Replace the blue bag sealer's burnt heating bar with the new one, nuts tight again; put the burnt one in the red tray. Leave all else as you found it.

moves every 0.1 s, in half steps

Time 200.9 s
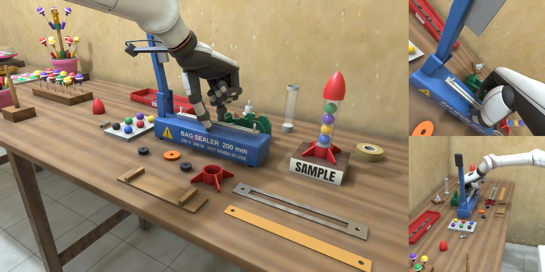C525 R507566412523596485558500582019t521538676i521595678m509562603r486558592l470555584e391485337

R499492497m500500503
R499482497r500499501
R498470499
R498460499
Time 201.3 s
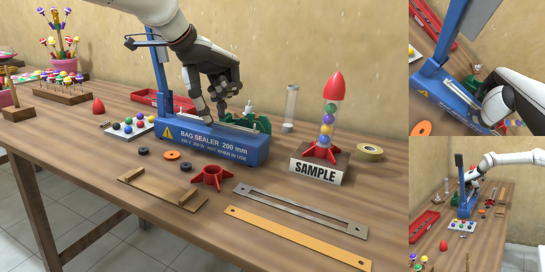C525 R507562411523596485558499582019t521538676i521595678m509562605r486557594l470555585e391484337

R500460500
R501468498
R499480497
hold
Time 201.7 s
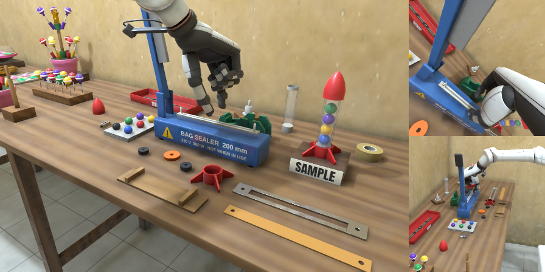C525 R507556411523596485558499582019t521538676i521595678m509562605r486557594l470555585e390484337

hold
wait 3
R497498501
hold
hold
